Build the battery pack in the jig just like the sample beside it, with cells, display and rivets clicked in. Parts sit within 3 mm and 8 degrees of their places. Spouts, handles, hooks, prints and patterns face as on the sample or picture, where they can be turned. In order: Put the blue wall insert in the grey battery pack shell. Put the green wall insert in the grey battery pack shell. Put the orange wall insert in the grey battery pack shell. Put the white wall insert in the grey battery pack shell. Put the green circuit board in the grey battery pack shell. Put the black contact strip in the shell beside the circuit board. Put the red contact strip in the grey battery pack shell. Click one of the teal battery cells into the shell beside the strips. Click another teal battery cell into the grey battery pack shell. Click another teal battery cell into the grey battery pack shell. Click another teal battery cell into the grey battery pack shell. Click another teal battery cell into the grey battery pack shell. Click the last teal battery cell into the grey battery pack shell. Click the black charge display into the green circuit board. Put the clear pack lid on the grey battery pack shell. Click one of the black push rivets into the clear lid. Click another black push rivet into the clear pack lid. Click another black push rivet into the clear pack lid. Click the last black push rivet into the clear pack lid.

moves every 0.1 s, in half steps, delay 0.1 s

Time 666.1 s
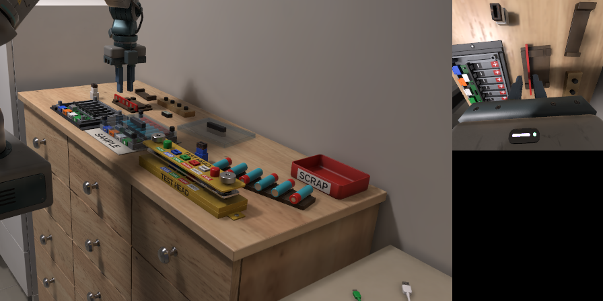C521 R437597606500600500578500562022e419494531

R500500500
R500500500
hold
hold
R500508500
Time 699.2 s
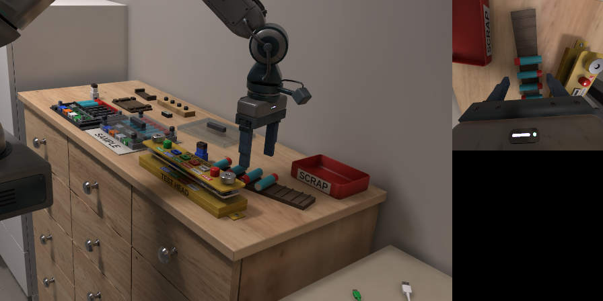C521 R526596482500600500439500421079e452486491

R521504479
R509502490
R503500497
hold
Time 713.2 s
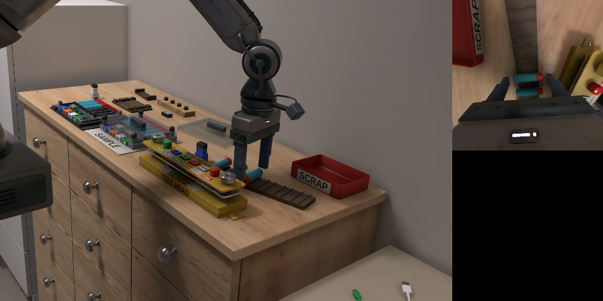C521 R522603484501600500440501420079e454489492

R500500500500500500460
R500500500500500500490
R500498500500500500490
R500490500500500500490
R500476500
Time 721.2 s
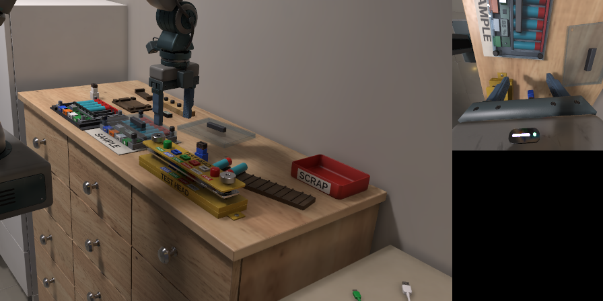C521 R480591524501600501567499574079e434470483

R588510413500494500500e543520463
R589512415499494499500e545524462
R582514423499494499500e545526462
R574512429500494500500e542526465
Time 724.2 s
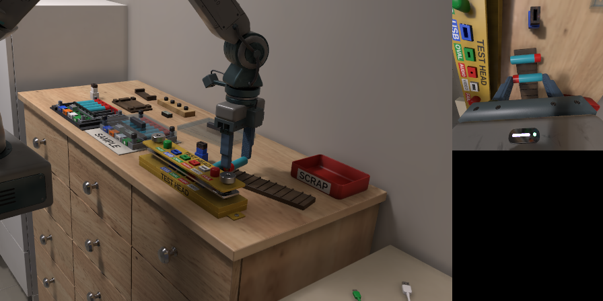C521 R514598490501600500560499580063e453480467

R457476542500546500500
R441492560500564500500
R429498568499578501500
R422498573499584501500
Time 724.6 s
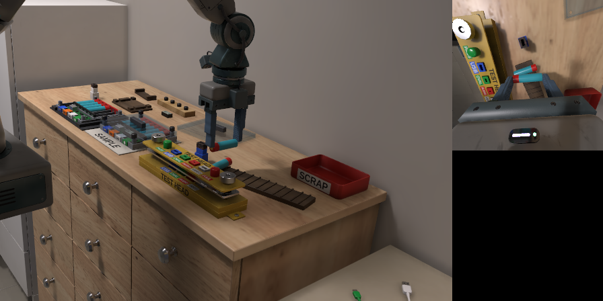C521 R506592499501600501583499556063e445474473

R422498575500584500500
R422500575500584500500
R424500574500586500500
R424500574500586500500
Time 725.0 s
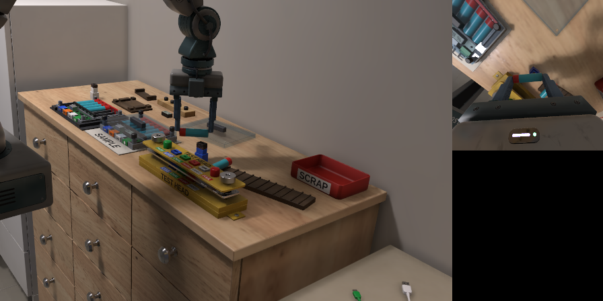C521 R489592515501600500600499496063e434470485

R422500575501586501500
R422500575501586501500
R424500574499586501500
R424500574500584500500
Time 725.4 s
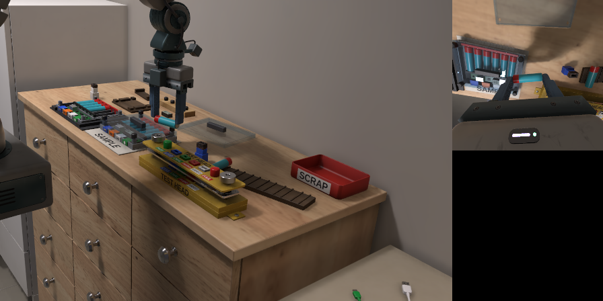C521 R472592532501600501578500437063e423469496

R422500575500584500500
R422500575501586501500
R422500575501586501500
R424500574500586500500
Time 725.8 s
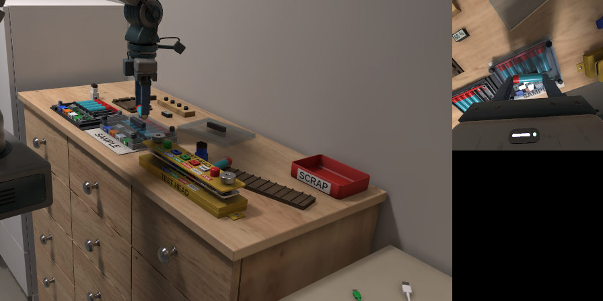C521 R455592548500600500525500403063e412469505

R424498574500586500500e433514545
R424500574500584500500
R425502570500580500500
R436510560500572500500
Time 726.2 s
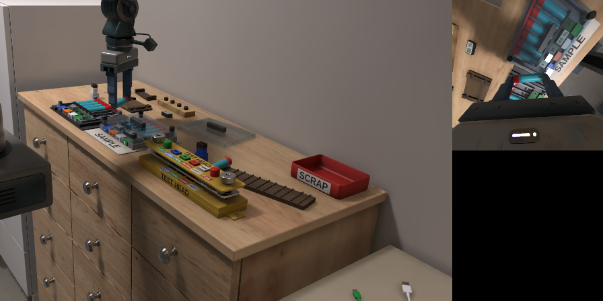C521 R439592565500600500462500407063e398473515

R446518551501560501500
R464522538501542501500
R477522523500526500500
R489514509500514500500
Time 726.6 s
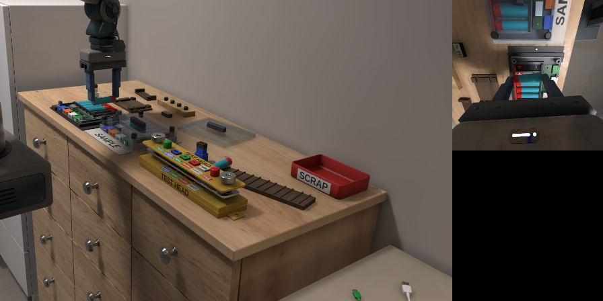C521 R427595576500600500426500433063e389478523

R496506504
hold
hold
hold
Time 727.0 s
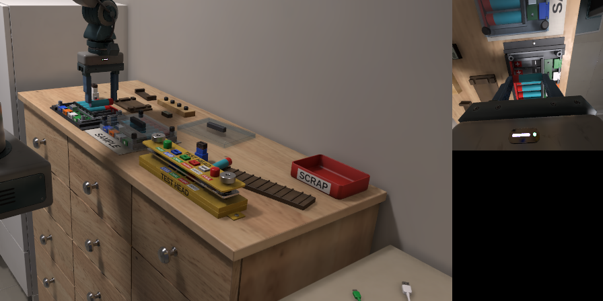C521 R426597578500600500422500438063e388479524

hold
hold
hold
R500500497
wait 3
R500504500500502500500
R500510500
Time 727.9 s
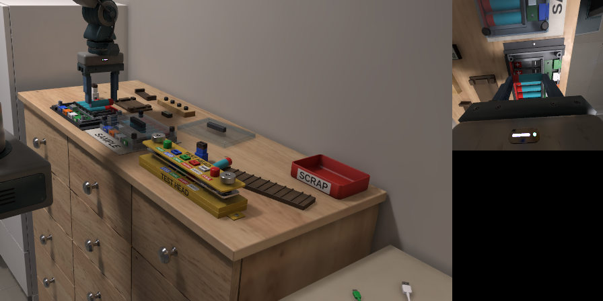C521 R426598577500600500422500438063e388479524

R500516500
R501520499
R501518499
R500512500
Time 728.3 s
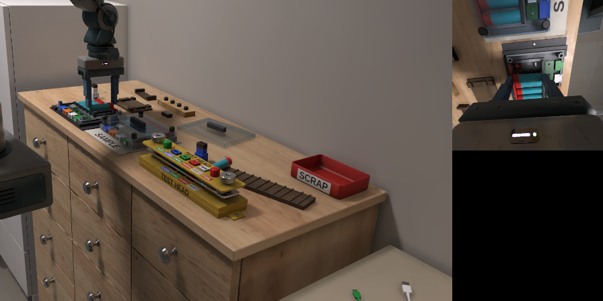C521 R426601577500600500421500438063e388481526

R500506500
hold
R500502500
R500500500500500500510
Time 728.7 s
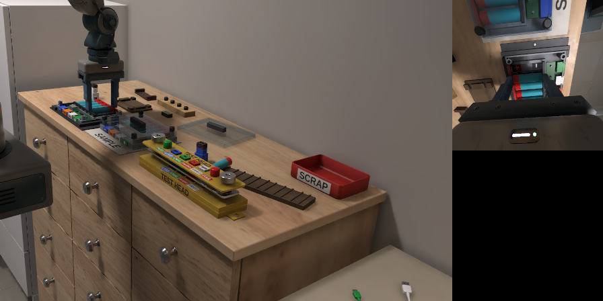C521 R426603577500600500421500438063e389482527

R500500500501500499507
hold
hold
R500500500500500500468
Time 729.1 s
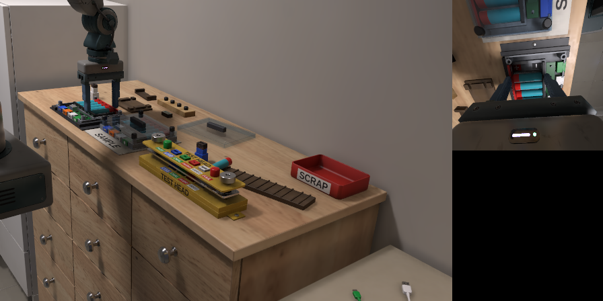C521 R426603577500600501421501438070e388482527

R500498500
R500496500
R500498500
R500504500
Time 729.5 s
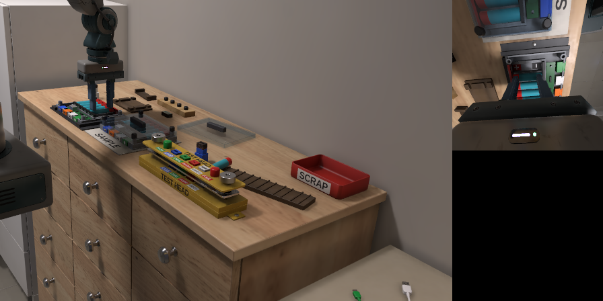C521 R426602577501600501421501438038e388481527

R500514500
R501518499
R501522499
R500526500
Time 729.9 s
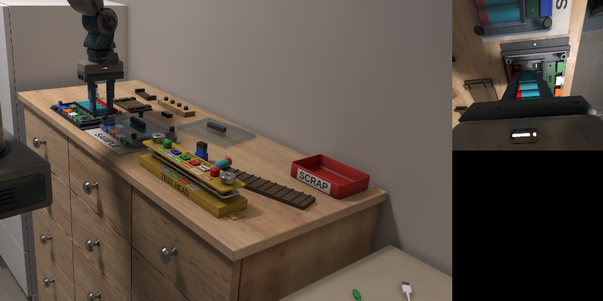C521 R426603577500600501421501438038e389482527

hold
hold
R500516500
R501502499
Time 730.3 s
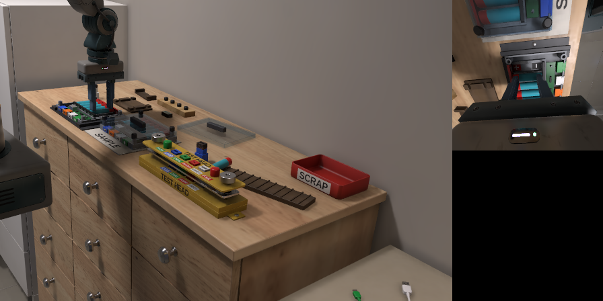C521 R426603577500600501421501438038e389482527

R501472499
R505442494500500500540
R516438482500498500540
R533456465500496500536
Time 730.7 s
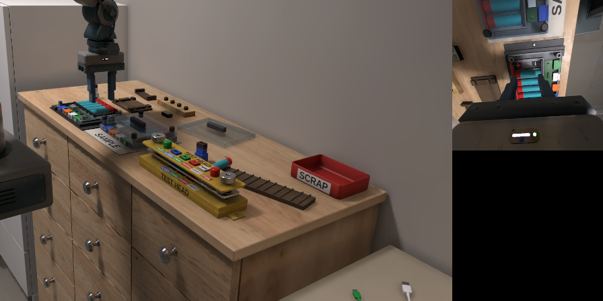C521 R426595576500600501422501438059e388479524

R555478447500496500500
R574492429500494500500
R583498419500492500500
R586500416500492500500
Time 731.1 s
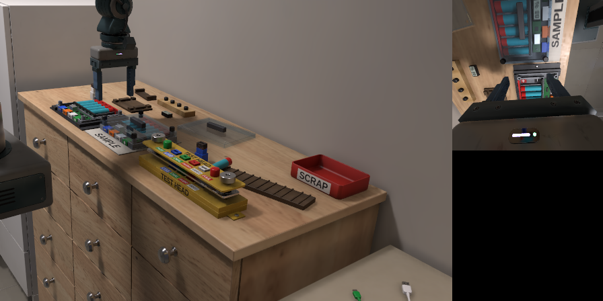C521 R439591564500600501424501435079e393473517

R586500416499492499500
R587500414499492499500
R587500414500492500500
R587502414500492500500
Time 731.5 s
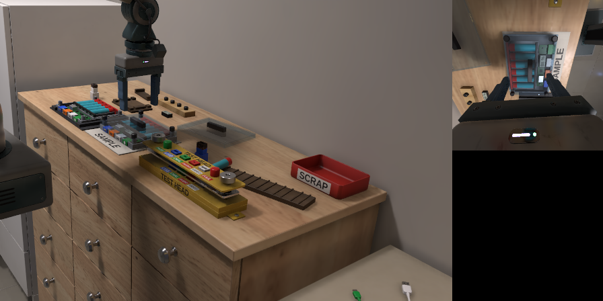C521 R458591545501600501428501430079e404470510

R587502414500494500500
R584502414499494499500
R586504416499492499500
R587506414500492500500
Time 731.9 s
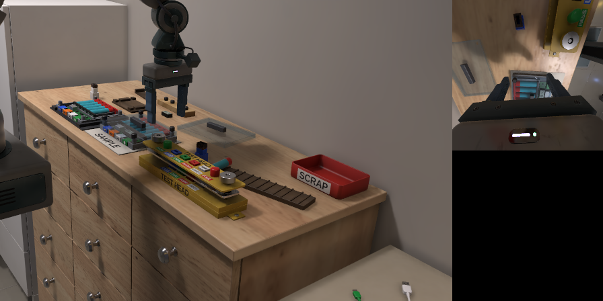C521 R476591526501600500432501427079e416470505

R587510414500492500500
R586514416499492499500
R578516422499494499500
R570514431500494500500
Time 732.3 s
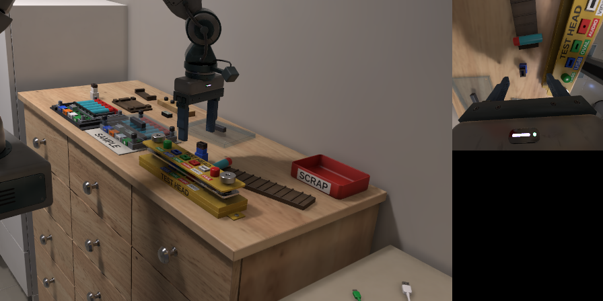C521 R495594507501600500437500423079e429474500

R556512446
R540510461500496500500
R521506479
R509504490
